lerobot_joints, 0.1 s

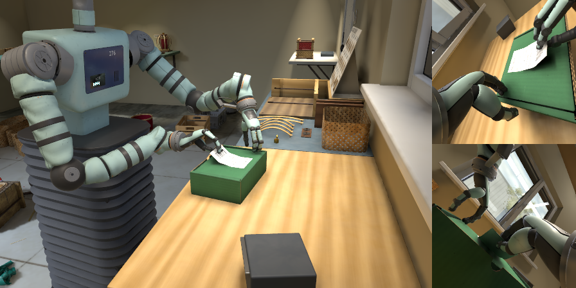R joints 24 12 -55 103 88 77 -122, 492 -8 895, 85 -2 -53, 53 -1 85, 0, tips 12 36 104, 17 44 105, 3 44 105. L joints 45 21 -19 91 68 -95 21, 562 94 882, 0 1 -100, -73 68 0, 40, tips 13 -13 104, 17 -65 105, 4 -66 105. Torso joints 247. Base. Camera 870 -895 1279, -37 86 -35, 92 39 -2
{"right_j1.pos": 23.8, "right_j2.pos": 11.9, "right_j3.pos": -54.9, "right_j4.pos": 102.6, "right_j5.pos": 88.2, "right_j6.pos": 77.3, "right_j7.pos": -121.6, "right_grip.pos": 0, "right_thumb_x.pos": 12.5, "right_thumb_y.pos": 35.9, "right_thumb_z.pos": 103.7, "right_index_x.pos": 16.9, "right_index_y.pos": 43.6, "right_index_z.pos": 104.9, "right_middle_x.pos": 3.4, "right_middle_y.pos": 44.0, "right_middle_z.pos": 104.6, "left_j1.pos": 44.5, "left_j2.pos": 20.8, "left_j3.pos": -19.3, "left_j4.pos": 90.6, "left_j5.pos": 68.4, "left_j6.pos": -95.2, "left_j7.pos": 20.6, "left_grip.pos": 49, "left_thumb_x.pos": 12.8, "left_thumb_y.pos": -13.2, "left_thumb_z.pos": 104.3, "left_index_x.pos": 17.1, "left_index_y.pos": -65.4, "left_index_z.pos": 104.6, "left_middle_x.pos": 3.9, "left_middle_y.pos": -65.8, "left_middle_z.pos": 105.1, "t1.pos": 247.4, "forward.pos": 0.0, "left.pos": 0.0, "turn_left.pos": 0.0}

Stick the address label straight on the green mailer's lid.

{"right_j1.pos": 23.8, "right_j2.pos": 12.0, "right_j3.pos": -54.9, "right_j4.pos": 102.5, "right_j5.pos": 88.2, "right_j6.pos": 77.3, "right_j7.pos": -121.5, "right_grip.pos": 1, "right_thumb_x.pos": 14.7, "right_thumb_y.pos": 52.5, "right_thumb_z.pos": 95.8, "right_index_x.pos": 16.4, "right_index_y.pos": 30.9, "right_index_z.pos": 99.0, "right_middle_x.pos": 3.9, "right_middle_y.pos": 38.5, "right_middle_z.pos": 101.7, "left_j1.pos": 47.2, "left_j2.pos": 21.0, "left_j3.pos": -19.5, "left_j4.pos": 91.2, "left_j5.pos": 71.5, "left_j6.pos": -98.5, "left_j7.pos": 22.8, "left_grip.pos": 49, "left_thumb_x.pos": 12.7, "left_thumb_y.pos": -13.3, "left_thumb_z.pos": 104.3, "left_index_x.pos": 18.1, "left_index_y.pos": -65.4, "left_index_z.pos": 105.6, "left_middle_x.pos": 2.9, "left_middle_y.pos": -65.8, "left_middle_z.pos": 105.1, "t1.pos": 247.4, "forward.pos": 0.0, "left.pos": 0.0, "turn_left.pos": 0.0}
